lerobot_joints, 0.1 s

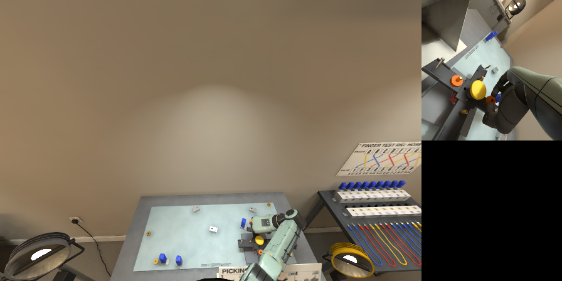R joints 41 23 62 37 -100 -134, 524 -230 111, 26 0 -96, 1 100 0, 9, tips 23 35 129, 24 74 130, 8 54 77, -13 51 68. Torso joints 803. Base. Camera 117 5 1038, 80 5 -60, 7 -100 0
{"j1.pos": 41.3, "j2.pos": 23.5, "j3.pos": 62.4, "j4.pos": 37.0, "j5.pos": -100.3, "j6.pos": -134.0, "grip.pos": 8, "thumb_x.pos": 22.8, "thumb_y.pos": 35.5, "thumb_z.pos": 128.9, "index_x.pos": 24.0, "index_y.pos": 73.9, "index_z.pos": 130.4, "middle_x.pos": 7.9, "middle_y.pos": 53.7, "middle_z.pos": 76.6, "ring_x.pos": -13.4, "ring_y.pos": 51.4, "ring_z.pos": 67.6, "t1.pos": 803.3, "forward.pos": 0.0, "left.pos": 0.0, "turn_left.pos": 0.0}

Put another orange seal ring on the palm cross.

{"j1.pos": 39.8, "j2.pos": 23.2, "j3.pos": 63.9, "j4.pos": 34.7, "j5.pos": -100.4, "j6.pos": -131.9, "grip.pos": 0, "thumb_x.pos": 22.8, "thumb_y.pos": 38.5, "thumb_z.pos": 127.7, "index_x.pos": 24.7, "index_y.pos": 69.4, "index_z.pos": 128.5, "middle_x.pos": 7.9, "middle_y.pos": 53.8, "middle_z.pos": 76.5, "ring_x.pos": -13.4, "ring_y.pos": 51.5, "ring_z.pos": 67.5, "t1.pos": 803.3, "forward.pos": 0.1, "left.pos": 0.0, "turn_left.pos": 0.0}
